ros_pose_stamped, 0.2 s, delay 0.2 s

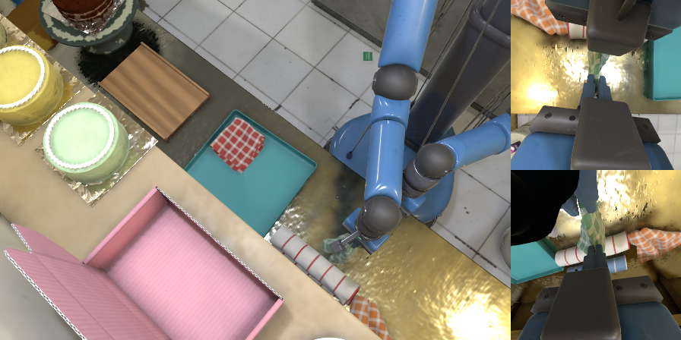R 599 87 988, 11 -1 -99, 8 100 0, 3. L 512 92 993, 53 -4 -84, -9 -100 -1, 9. Base. Camera 864 76 2078, -20 -26 -94, -68 73 -5
right_pose: {position: {x: 0.5989, y: 0.0866, z: 0.9878}, orientation: {x: 0.041, y: 0.998, z: -0.004, w: 0.053}}
right_gripper: {position: 0.0028}
left_pose: {position: {x: 0.5123, y: 0.0916, z: 0.9925}, orientation: {x: 0.959, y: -0.043, z: 0.279, w: 0.009}}
left_gripper: {position: 0.0091}
base: {forward: 0.0000, left: 0.0000, turn_left: 0.000}

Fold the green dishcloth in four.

right_pose: {position: {x: 0.5950, y: 0.0876, z: 0.9669}, orientation: {x: 0.027, y: 0.998, z: -0.002, w: 0.051}}
right_gripper: {position: 0.0041}
left_pose: {position: {x: 0.5077, y: 0.0901, z: 0.9726}, orientation: {x: 0.960, y: -0.028, z: 0.279, w: 0.004}}
left_gripper: {position: 0.0051}
